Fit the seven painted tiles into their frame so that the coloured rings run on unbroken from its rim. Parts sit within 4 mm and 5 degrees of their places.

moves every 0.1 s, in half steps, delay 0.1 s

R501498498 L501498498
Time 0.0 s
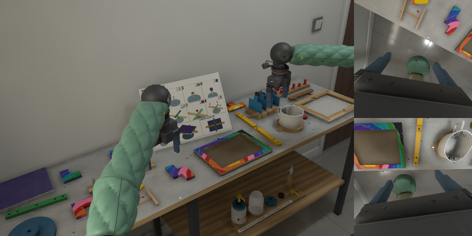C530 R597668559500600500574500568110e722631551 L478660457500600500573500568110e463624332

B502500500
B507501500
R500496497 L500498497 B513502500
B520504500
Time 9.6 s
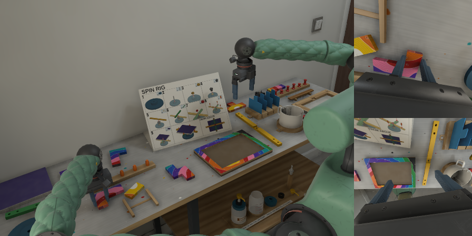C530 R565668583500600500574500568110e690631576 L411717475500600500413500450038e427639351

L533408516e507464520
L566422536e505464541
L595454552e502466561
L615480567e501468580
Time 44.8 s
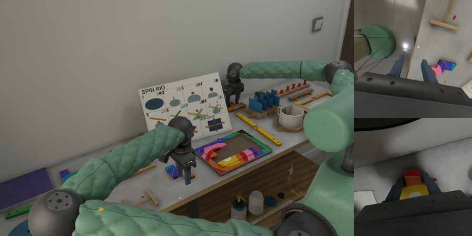C530 R563721660494599510587500550052e673650586 L492699477500600500449500586045e428628369

hold
hold
R500496497500500500490
R500496497500500500490
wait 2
R502474497
R501450498
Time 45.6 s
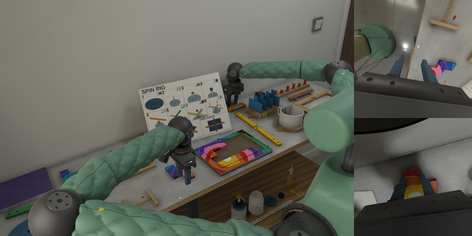C530 R563721660494599510587500550038e673650586 L492699477500600500449500586045e428628369

R500416497e488474496
R500400493e486466495
R501386481e493464492
R507388463e504468491
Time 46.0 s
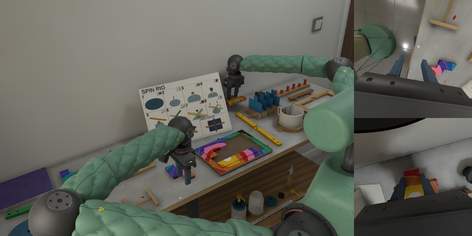C530 R563705659494599511587500550038e674643584 L492699477500600500449500586045e428628369

R516390427e529468484
R523394391e547470480
R523418363e555480479
R521448352e553494482
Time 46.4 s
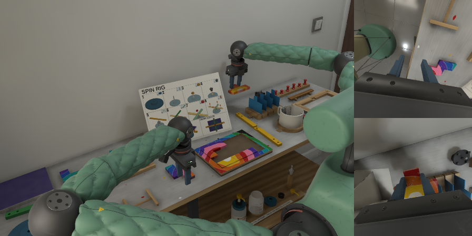C530 R567684643494599511587500550038e685638579 L492699477500600500449500586045e428628369

R513478351e543500485
R501492352e530502490
R490498351e514500495
R481498350497498500500e498494499
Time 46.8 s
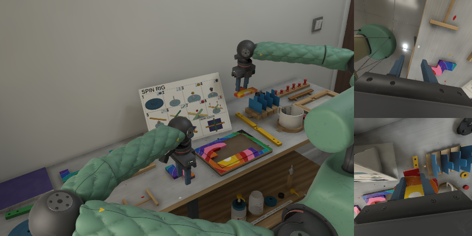C530 R569680613494599511587499550038e694638576 L492699477500600500449500586045e428628369

R467498352e480484503
R456498354e458472506
R442498359e437464511
R433498364e422458512
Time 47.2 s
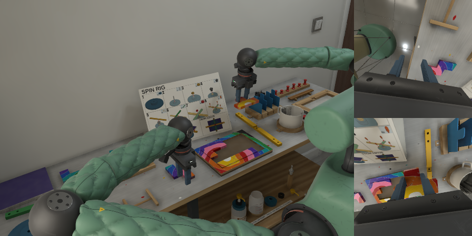C530 R562680585494599511586500550038e690633576 L492699477500600500449500586045e428628369

R422500369e403454514
R416500374e390452511
R414498387500498500500e384454509
R419502401e386460506
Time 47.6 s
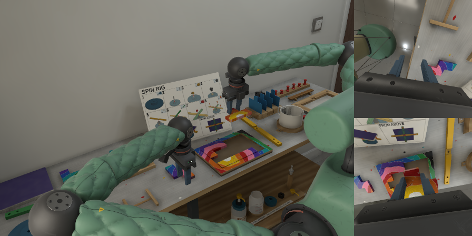C530 R546680559494599511586500550038e671622578 L492699477500600500449500586045e428628369

R433522422e402476505
R451544442
R472562464
R489568482
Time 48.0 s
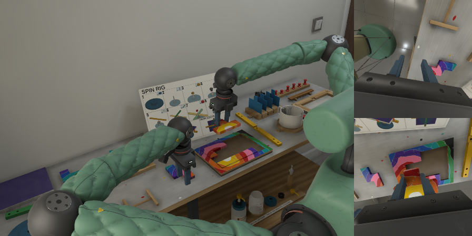C530 R534686545494599511586499551038e655620579 L492699476500600500449500586045e428628369

R498572493e477530515
R501570498e481530513
R503570500e481532513
R502570497e478534513
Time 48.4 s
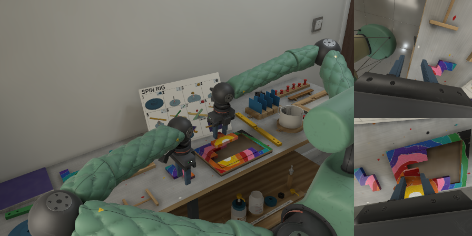C530 R532701544494599511586500551038e652625581 L492699477500600500449500586045e428628369

R502562497e481530513
R501552498e482528511
R503530500e487520508
R501510498e488512503
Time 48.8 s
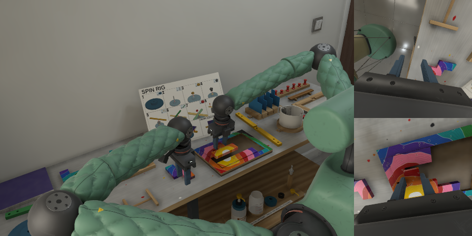C530 R533714543494599510586500551038e650630583 L492699477500600500449500586045e428628369

Re492504501
hold
hold
hold
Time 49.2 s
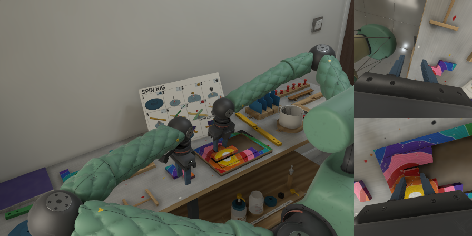C530 R533714543494599511586500551038e650630583 L492699476500600500449500586045e428628369

R503500500
R504502501
R504504501
R503506500
R501508498
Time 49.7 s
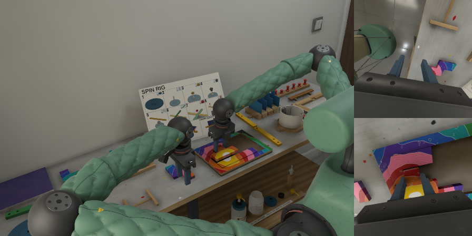C530 R533715544494599511586500551038e650630583 L492699477500600500449500586045e428628369

R501508498
R501506496
R500506493
R499502494
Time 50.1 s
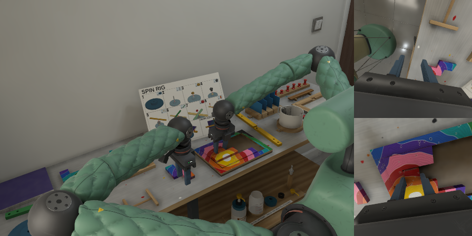C530 R533717543494599511586500551038e649631584 L492699477500600500449500586045e428628369

hold
hold
R501496498500500500510
R501496498500500500507
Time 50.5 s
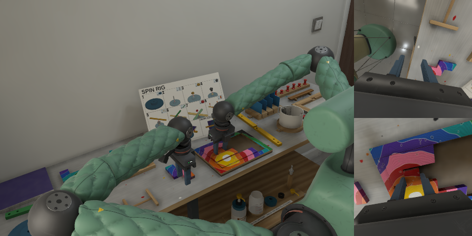C530 R533718543494599511586500551038e649631584 L492699477500600500449500586045e428628369

hold
R501498498
R501486498 L502498494
R501466498 L502496484
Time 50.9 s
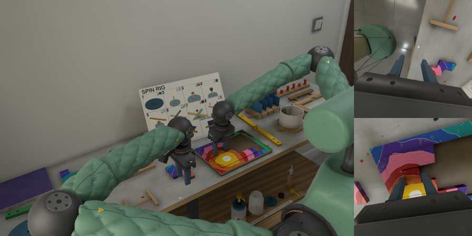C530 R533717543494599511586499551045e649631584 L492699476500600500449500586045e428628369

R492446494500500500540e490480493 L500496466
R476434482500500500540e473470490 L499496444
R448442467498500499540e437468488 L497498433
R418466450497500498540e397476489 L497498433
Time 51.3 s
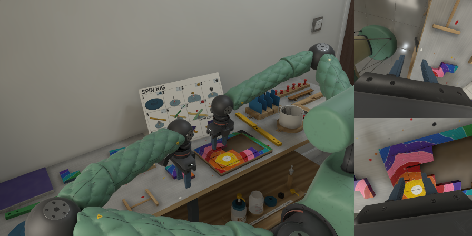C530 R529707541494599510586500551057e644625581 L492699468500600500449500586045e428631358

R401492440495500496527e371488487 L498498449
R394500435492502497500e363496481 L499498467
R396500436492502497500e366500476 L500498483
R400498437492500497500e371506473 L503496492
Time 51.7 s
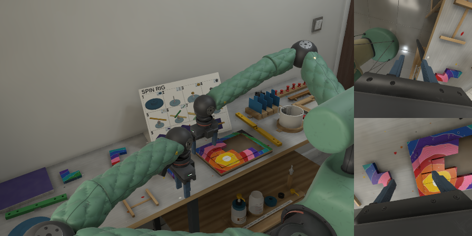C530 R509705529497600506586499550095e619622577 L491699459500600500449500586045e429633351

R408500440492500497500e381514473
R422502451494502498500e404514475
R443512463496502499500
R463524476496500499500
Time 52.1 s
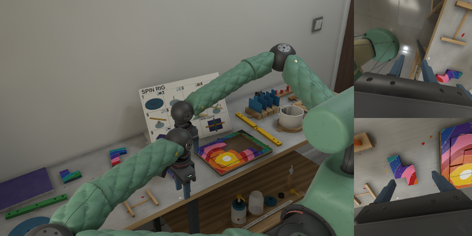C530 R490706518500600502587499550095e599623572 L491699459500600500449500586045e429633350

R482532487
R495532496
R501522498
R503510500
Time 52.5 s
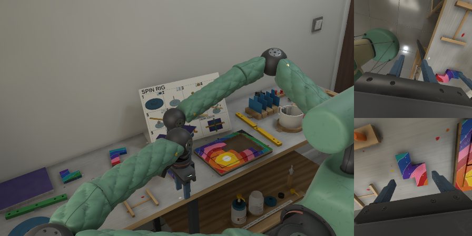C530 R486712515501600500587500550095e595627572 L491699459500600500449500586045e429633350

hold
hold
hold
hold
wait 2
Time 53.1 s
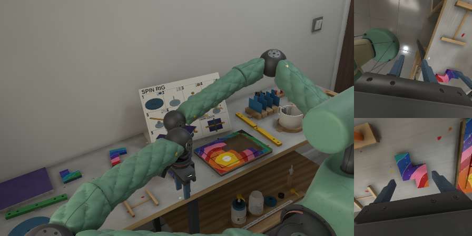C530 R486713515500600500587500550095e595627572 L491699459500600500449500586045e429633350

R504496501 L506496502
R506496502
hold
hold
hold
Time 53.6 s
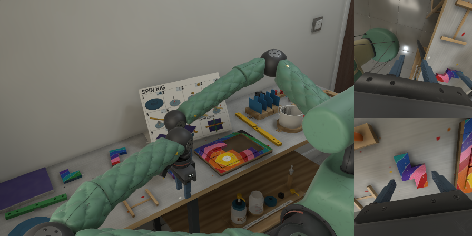C530 R487713515500600500587500550095e596627572 L492699459500600500449500586045e429632351

R503516502
R505532504
R505540504e486528505 L503498502
R503532502e486522502
R503518500e486516499
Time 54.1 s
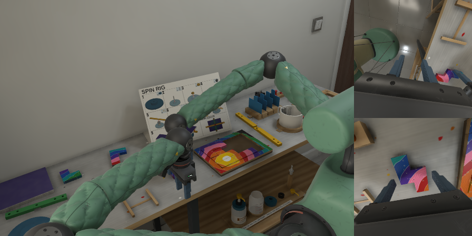C530 R487720516500600500587500550095e595631573 L492699459500600500449500586045e429632351

Re490512500
hold
R503496500500500500474
hold
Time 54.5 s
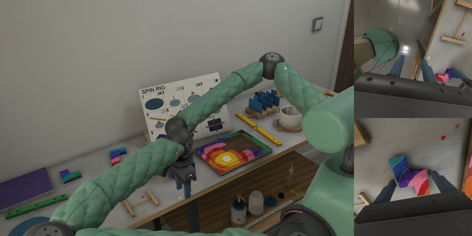C530 R487721516500600500587500550095e594631573 L492699459500600500449500586045e429632351

hold
hold
R503498500500500500490
R503498500500500500490
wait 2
R503476500
R504452501
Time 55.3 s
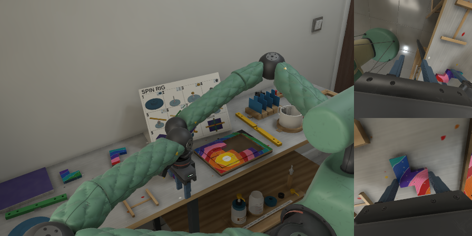C530 R487721516501600500587500550078e594630573 L492699459500600500449500586045e429632351

R515422511500502500500e523474499
R532408521499508502500e543464502
R563424543500524500500e575470515
R593450563500544500500e601478524
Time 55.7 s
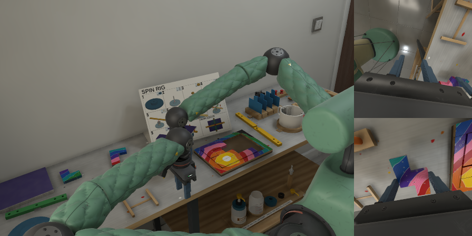C530 R491706519500600500589500546078e605623574 L492699459500600500449500586045e429632351

R611480579500566500500e619488527
R617492583500580500500e627492523
R621496586500588500500e631496517
R621496586500590500500e637502513
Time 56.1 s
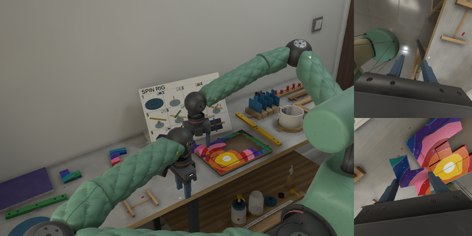C530 R513702535500600500600500500078e633620579 L492699459500600500449500586045e429633351

R620496583501590498500e633508508
R615498579500588497500e622514503
R598502569501586498500e603514498
R581512559500582500500e581516497
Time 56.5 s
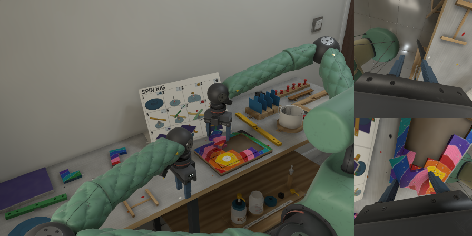C530 R537702552500600500580500441078e660621579 L492699459500600500449500586045e429633351

R554528537501562498500
R533544522501540498500
R516548509501520498500
R506542502
